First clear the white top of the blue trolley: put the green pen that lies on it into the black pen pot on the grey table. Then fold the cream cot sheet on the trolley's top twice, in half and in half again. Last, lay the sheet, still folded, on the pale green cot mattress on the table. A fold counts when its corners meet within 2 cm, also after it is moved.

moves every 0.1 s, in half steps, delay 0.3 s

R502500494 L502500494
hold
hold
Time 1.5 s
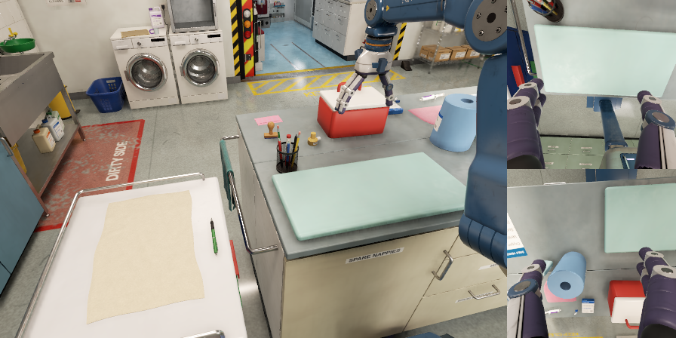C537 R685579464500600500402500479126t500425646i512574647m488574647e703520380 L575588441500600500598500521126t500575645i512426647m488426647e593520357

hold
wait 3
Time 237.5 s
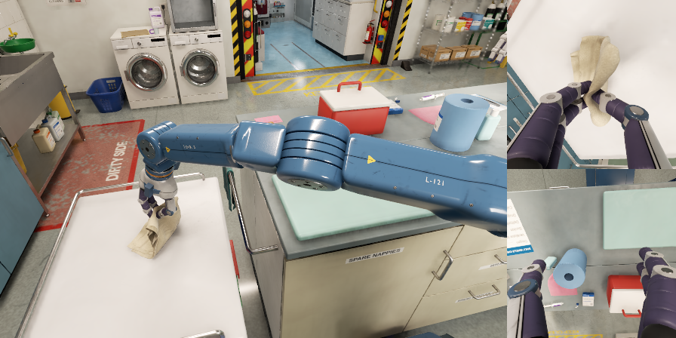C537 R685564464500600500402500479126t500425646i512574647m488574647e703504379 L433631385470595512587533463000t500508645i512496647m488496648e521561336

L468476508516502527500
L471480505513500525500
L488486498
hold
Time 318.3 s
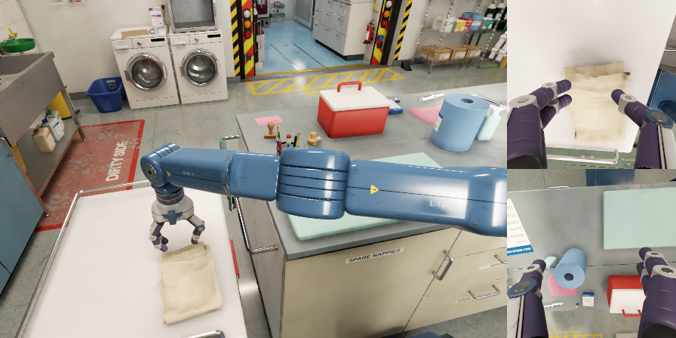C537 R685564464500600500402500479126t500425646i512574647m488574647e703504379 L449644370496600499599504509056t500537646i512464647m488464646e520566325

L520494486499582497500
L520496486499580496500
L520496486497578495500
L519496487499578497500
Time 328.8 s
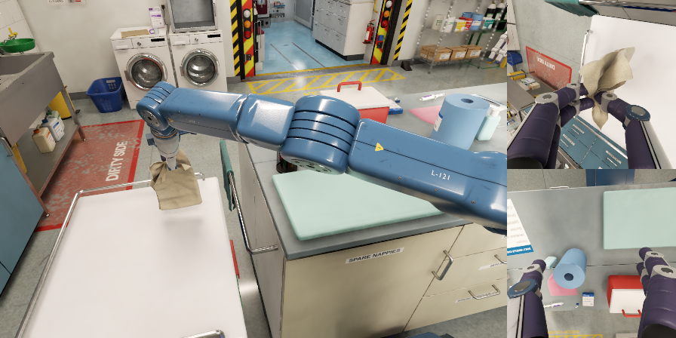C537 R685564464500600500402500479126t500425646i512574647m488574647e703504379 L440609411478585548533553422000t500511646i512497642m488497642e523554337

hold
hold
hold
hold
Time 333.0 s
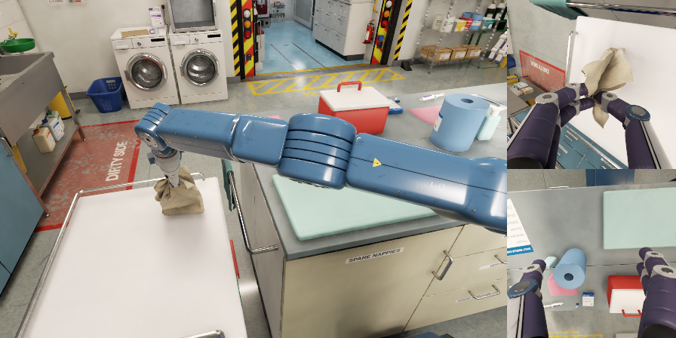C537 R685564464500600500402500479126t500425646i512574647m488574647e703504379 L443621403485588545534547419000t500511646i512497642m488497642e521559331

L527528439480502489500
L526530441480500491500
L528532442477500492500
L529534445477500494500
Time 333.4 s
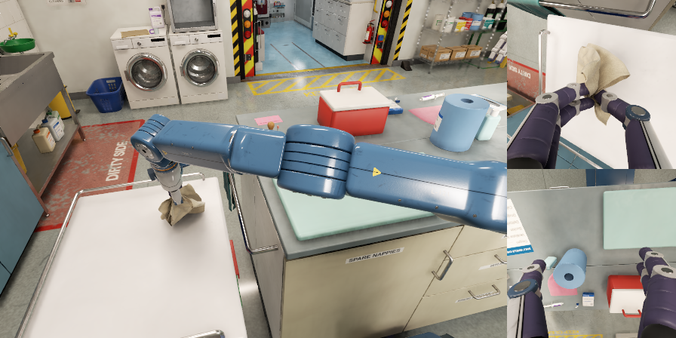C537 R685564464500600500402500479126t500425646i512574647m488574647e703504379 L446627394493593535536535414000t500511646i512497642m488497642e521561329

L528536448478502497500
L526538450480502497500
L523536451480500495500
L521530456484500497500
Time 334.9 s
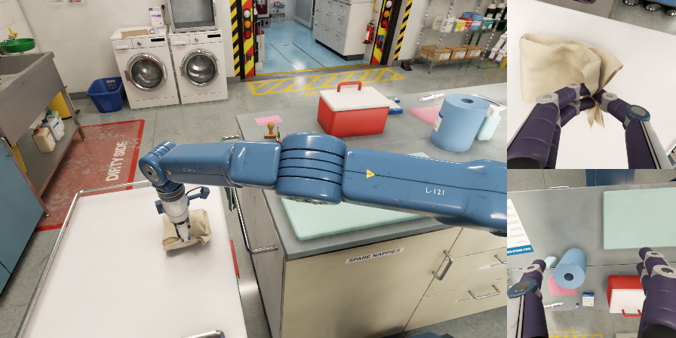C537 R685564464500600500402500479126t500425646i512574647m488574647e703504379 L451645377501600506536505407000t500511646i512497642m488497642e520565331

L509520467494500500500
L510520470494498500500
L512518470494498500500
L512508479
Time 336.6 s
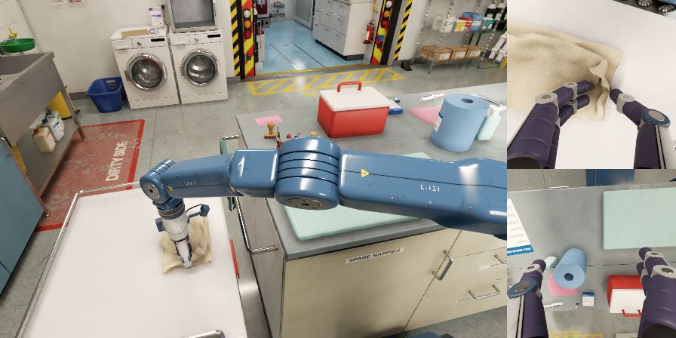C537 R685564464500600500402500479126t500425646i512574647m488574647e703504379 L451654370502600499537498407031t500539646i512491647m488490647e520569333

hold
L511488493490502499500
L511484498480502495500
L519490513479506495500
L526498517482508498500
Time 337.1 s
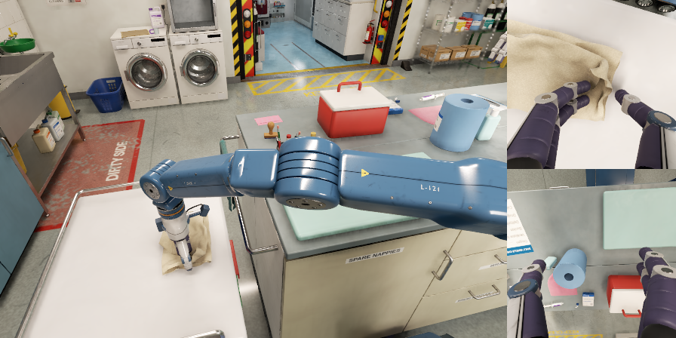C537 R685564464500600500402500479126t500425646i512574647m488574647e703504379 L451654370503600499537498407034t500542645i512491647m488490647e520569333

L527502507485510506500
L523498495492506506500
hold
L515492486499500502500
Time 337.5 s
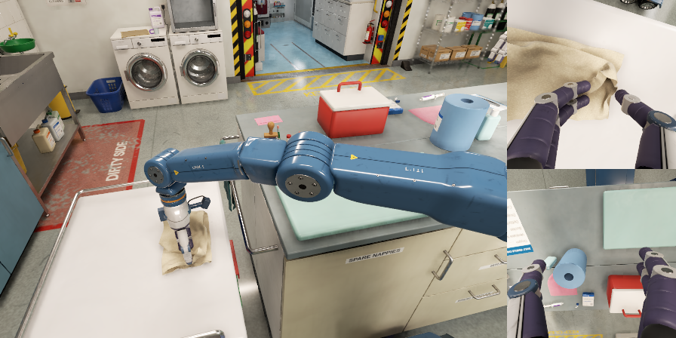C537 R685565465500600500402500479126t500425646i512574647m488574647e703504379 L452654374505599484532483407034t500542645i512491647m488490647e522576348

L515494488
hold
hold
hold
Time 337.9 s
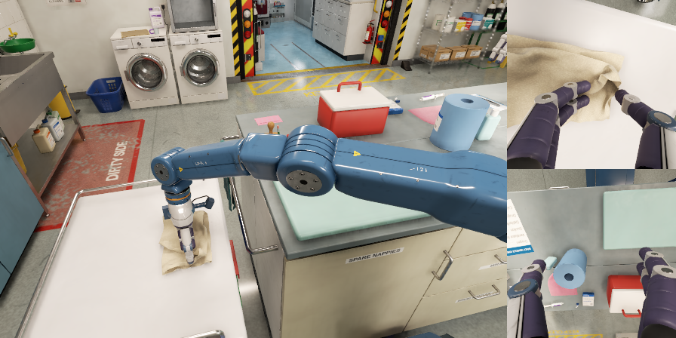C537 R685564464500600500402500479126t500425646i512574647m488574647e703504379 L453654374502598481530482406034t500542645i512491647m488490647e523573349

L524484491501500492500
L537478496501500484500
L546484501503502484500
L549492498505504487500
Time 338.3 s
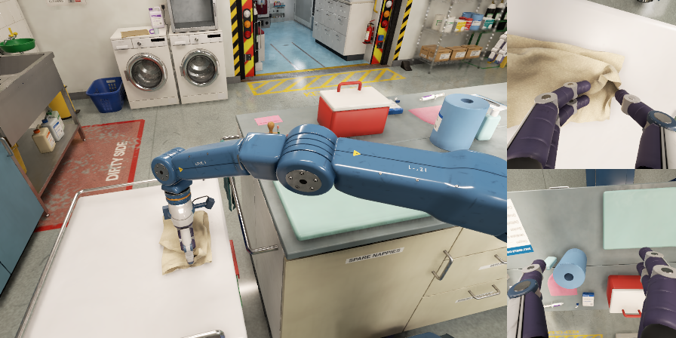C537 R685564464500600500402500479126t500425646i512574647m488574647e703504379 L453654374503598481530481406034t500542645i512491647m488490647e522572348

L544500489505502485500
L536504482505500485500
L527504475
L525500470
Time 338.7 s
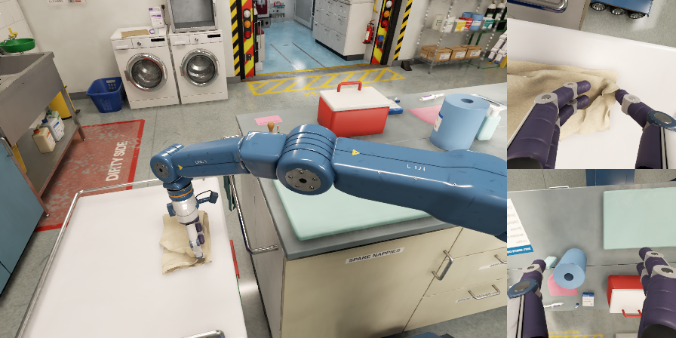C537 R685564464500600500402500479126t500425646i512574647m488574647e703504379 L459652376514598484525481405034t500542645i512491647m488490647e523573349

L524494468498502499500
L524492468
L522492467497502501500
L520492471499502502500
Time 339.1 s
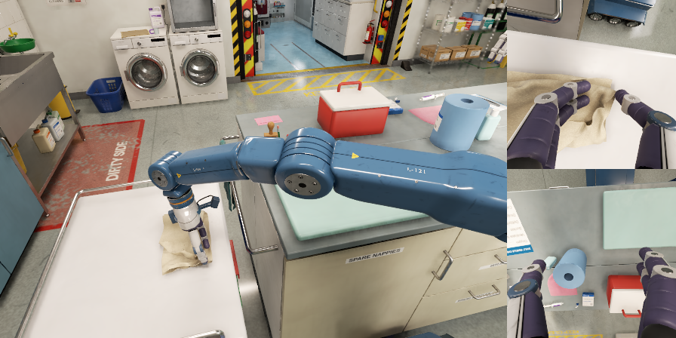C537 R685564464500600500402500479126t500425646i512574647m488574647e703504379 L462654373520597485524481405034t500542645i512491647m488490647e522573347

L516492478
hold
L512492489498500499500
L512492489
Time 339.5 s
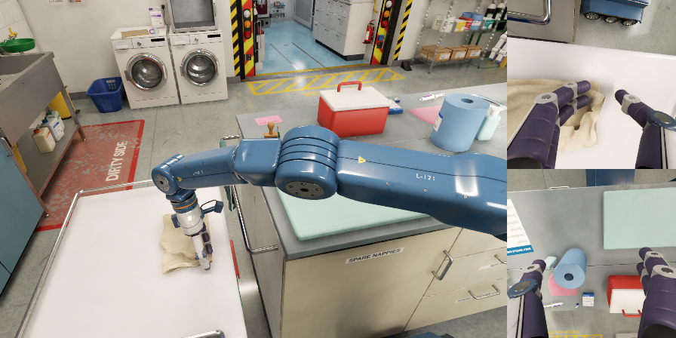C537 R685564464500600500402500479126t500425646i512574647m488574647e703504379 L464654369519597484522480404034t500542645i512491647m488490647e521569340

hold
hold
L512486483
L513478481
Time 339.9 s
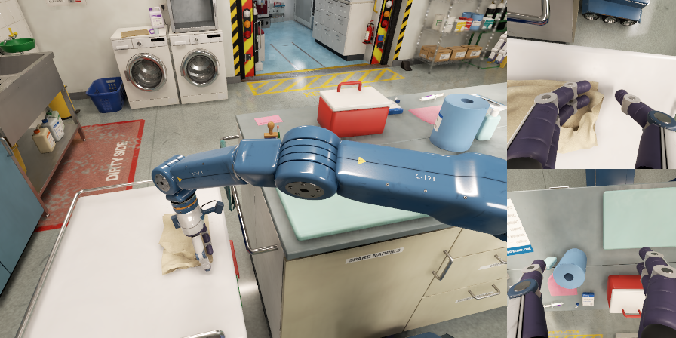C537 R685564464500600500402500479126t500425646i512574647m488574647e703504379 L464655369520597483521479405034t500542645i512491647m488490647e521568340

L513468481
L514464484499496502500
L513466486498484506500
L511472485494470511500
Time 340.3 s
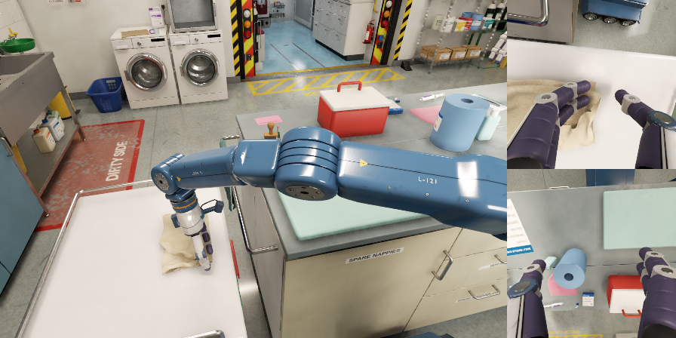C537 R685564464500600500402500479126t500425646i512574647m488574647e703504379 L464653368520597483521479405034t500542645i512491647m488490647e520567338

L509476486494458513500
L508476488493452515500
L505480491495450513500
L502484494498450512500
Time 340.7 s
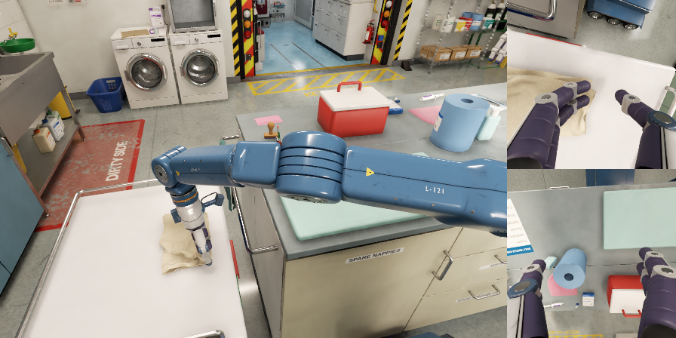C537 R685564464500600500402500479126t500425646i512574647m488574647e703504379 L465648368517597484536479409034t500542645i512491647m488490647e520565331

L497488495501450511500
L497490497503450510500
L497490497503450510500
L497488497501450509500
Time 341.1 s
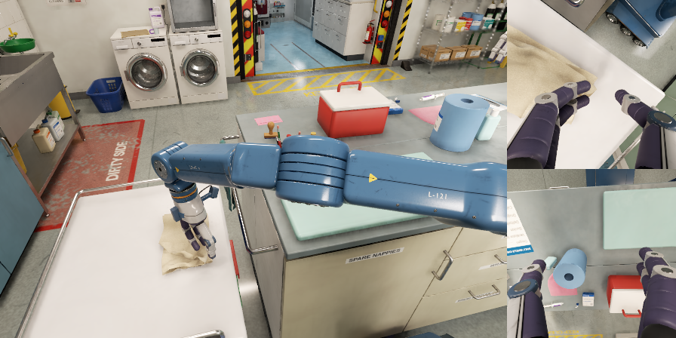C537 R685564464500600500402500479126t500425646i512574647m488574647e703504379 L463646369513598487568481429034t500542645i512491647m488490647e520564329

L496488499502448507500
L496490499500450506500
L498490499499456504500
L501490498499464504500
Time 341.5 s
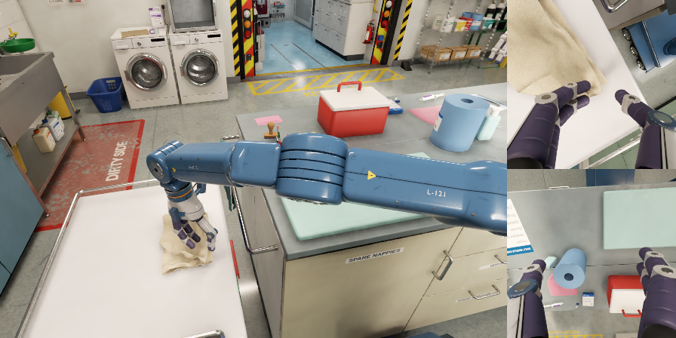C537 R685564464500600500402500479126t500425646i512574647m488574647e703504379 L459645372511599493592487464034t500542645i512491647m488490647e520564331

L506492494499478502500
hold
hold
Lt500490500i500491499m500491499
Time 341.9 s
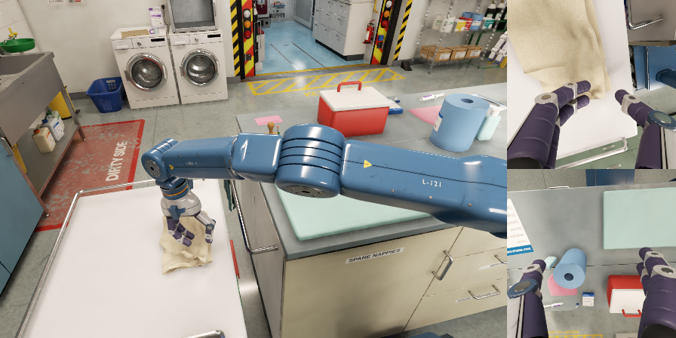C537 R685564464500600500402500479126t500425646i512574647m488574647e703504379 L457645374511599495599489489034t500542645i512491647m488490647e521565336

Lt500485502m500490500
Lt500487503i500489501m500489501
Lt500487502i500487502m500487502
Lt500485500i500486502m500487501
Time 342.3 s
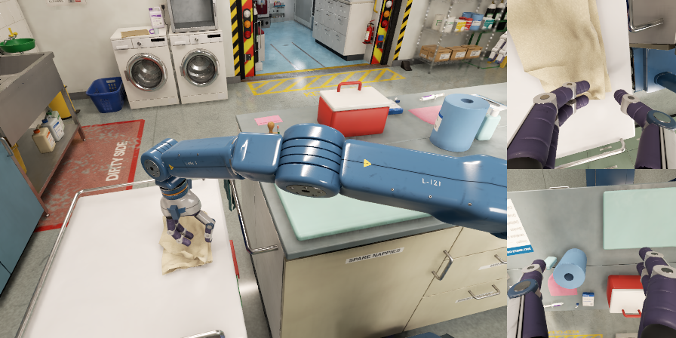C537 R685564464500600500402500479126t500425646i512574647m488574647e703504379 L457645374511599495599489489034t500538645i512487646m488487646e521565336

Lt500483498i500487500m500487500
Lt500486498i500488500m500488500
Li500488499m500487499
Li500488499m500488499
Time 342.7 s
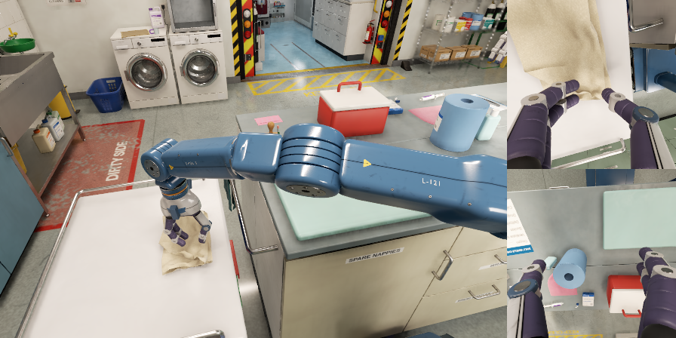C537 R685564464500600500402500479126t500425646i512574647m488574647e703504379 L457645374511599495599489489031t500521648i512473648m488473648e521565336

hold
hold
hold
Li500489500m500489500
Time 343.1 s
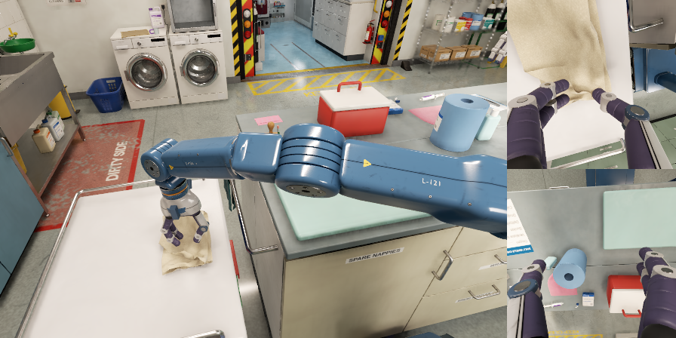C537 R685564464500600500402500479126t500425646i512574647m488574647e703504379 L457645374511599495599489489033t500510646i512459647m488459647e521565336

Li500491501m500492501
Li500490500m500490500
Li500492500m500492500
Li500492500m500492500
Li500493500m500494500
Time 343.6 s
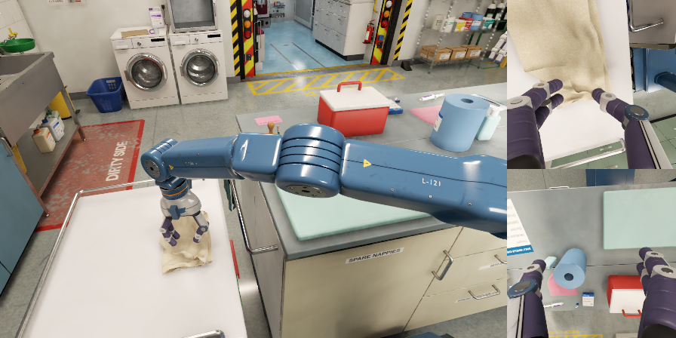C537 R685564464500600500402500479126t500425646i512574647m488574647e703504379 L457645374511599495599489489044t500509646i512448647m488448647e521565336

Li500494500m500494500
Li500494500m500494500
Li500494500m500495500
Li500494500m500495500
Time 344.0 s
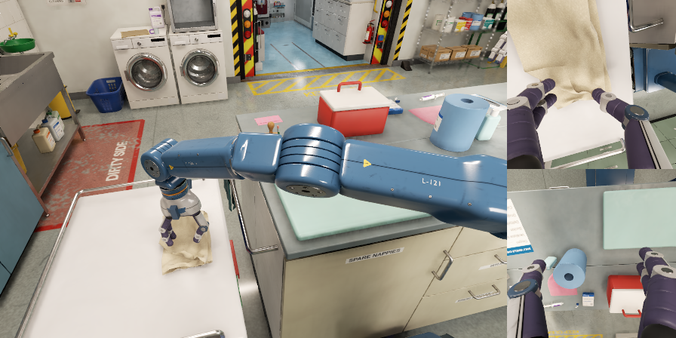C537 R685564464500600500402500479126t500425646i512574647m488574647e703504379 L457645374511599495599489489051t500509646i512441647m488441647e521565336

Li500494500m500495500
Li500494499m500495500
L511496487501498503500i500493499m500494499
L505508480502488511500i500493498m500494499
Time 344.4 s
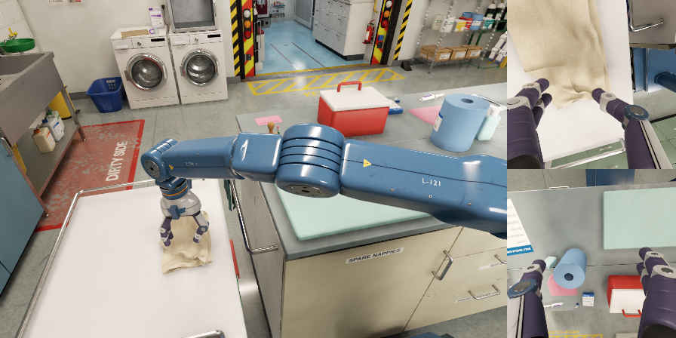C537 R685564464500600500402500479126t500425646i512574647m488574647e703504379 L457645374511599495599489489059t500509646i512432647m488434647e521565336

L500522475506476519500m500494498
L500526475508476520500i500498499
L500526477507482517500
L500522481504490512500
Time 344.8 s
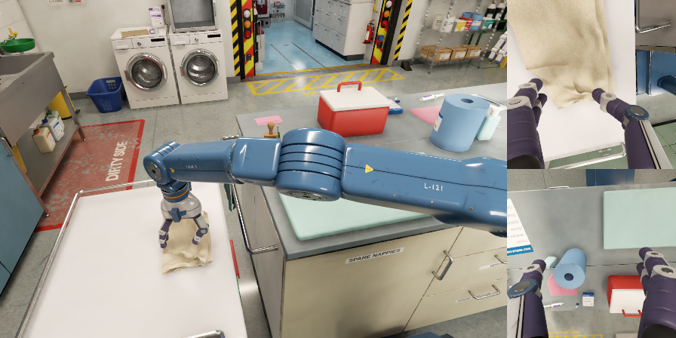C537 R685564464500600500402500479126t500425646i512574647m488574647e703504379 L456647373506600497600494494067t500509646i512424646m488426646e520565333

L503516486502496507500m500499500
L506504487
hold
hold
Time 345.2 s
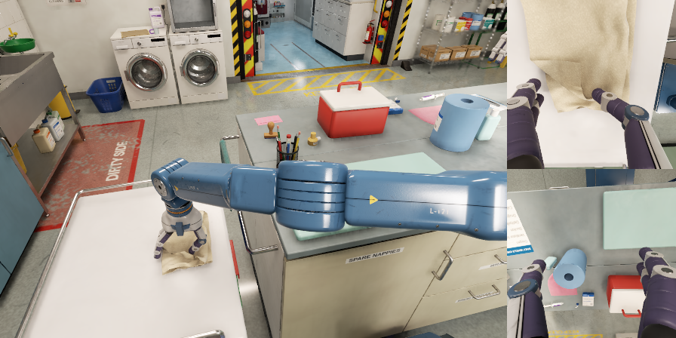C537 R685564464500600500402500479126t500425646i512574647m488574647e703504379 L452654372496600501600504506069t500509646i512423645m488423645e519569323

hold
hold
hold
L507490485501500503500
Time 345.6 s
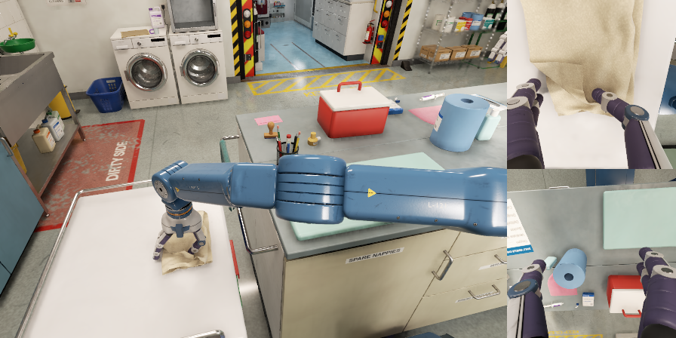C537 R685564464500600500402500479126t500425646i512574647m488574647e703504379 L452655372495600501600505506069t500509646i512423645m488422645e519569325

L499488483500500506500
L498488482499500508500
L496488482501498509500
L495488484502498507500
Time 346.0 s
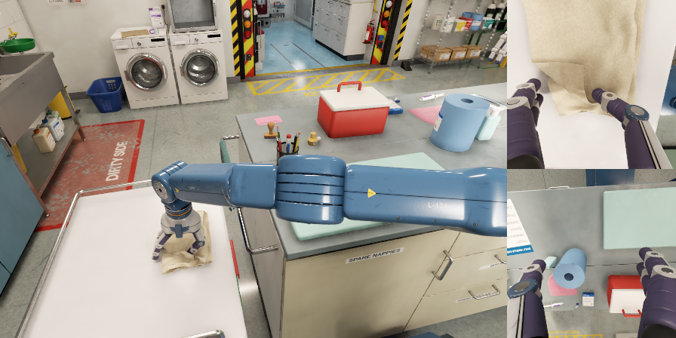C537 R685564464500600500402500479126t500425646i512574647m488574647e703504379 L451655372494600501600506506069t500509646i512423645m488423645e519569325

L497488484502500507500
L498488487501500509500
L498488487501500509500
L503488486
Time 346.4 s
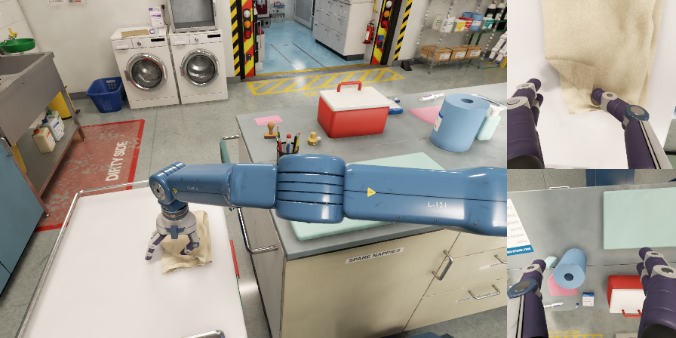C537 R685564464500600500402500479126t500425646i512574647m488574647e703504379 L447655371489599501599511506069t500509646i512423645m488423645e519569325

hold
hold
hold
L518476489501494498500
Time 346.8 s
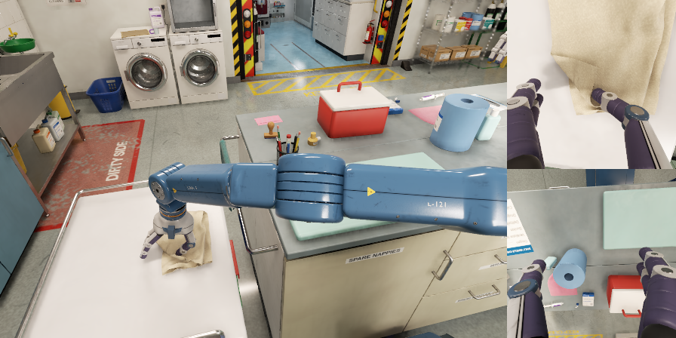C537 R685564464500600500402500479126t500425646i512574647m488574647e703504379 L444655371484599502599515506069t500509646i512423645m488423645e519569325

L521464494499484496500
L515466501501468496500
L509478505501452498500
L505484510501440498500
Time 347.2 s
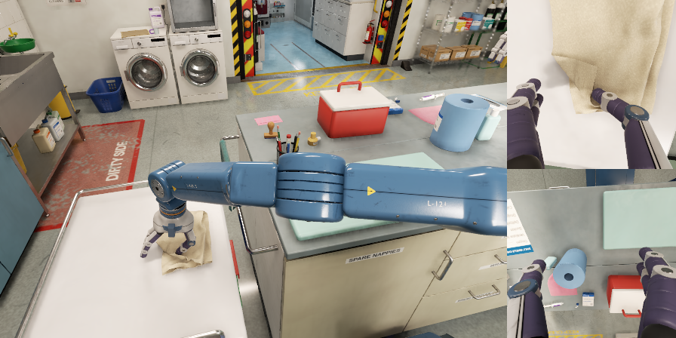C537 R685564464500600500402500479126t500425646i512574647m488574647e703504379 L445653372485599502599514509069t500509646i512423645m488423645e519569325

L504486512501440498500
L506486508501450498500
L509488505501462498500
L513490500501478498500
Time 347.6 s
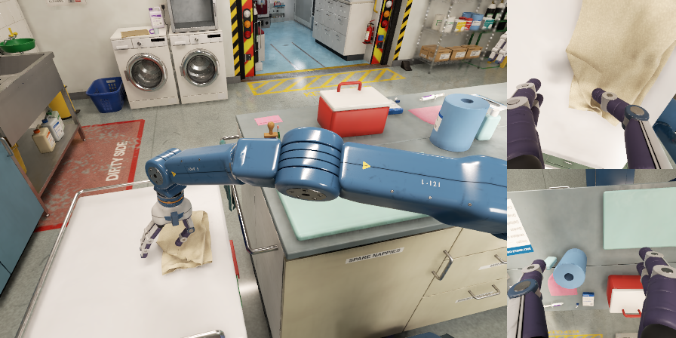C537 R685564464500600500402500479126t500425646i512574647m488574647e703504379 L444650375488599497589512544069t500509646i512423645m488423645e520566335

hold
hold
hold
hold
